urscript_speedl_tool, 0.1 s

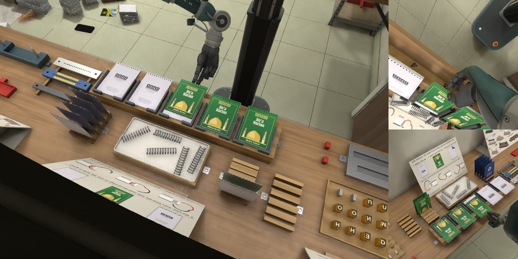R 12 748 643, -38 26 -89, 7 97 25, 11, tips 15 34 124, 23 60 125, 7 60 125, -10 40 66, -22 40 59. Base. Camera 817, 1 87 49, 100 -1 0

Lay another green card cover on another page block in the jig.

speedl(in_tool([0.004, -0.044, 0.040, -0.91, -0.04, 0.03]), a=5)
rq_move(228)
set_thumb([0.000, 0.000, 0.000])
set_index([0.000, 0.000, 0.000])
set_middle([0.000, 0.000, 0.000])
set_ring([0.000, 0.000, 0.000])
set_little([0.000, 0.000, 0.000])
set_base([0.000, 0.000, 0.00])
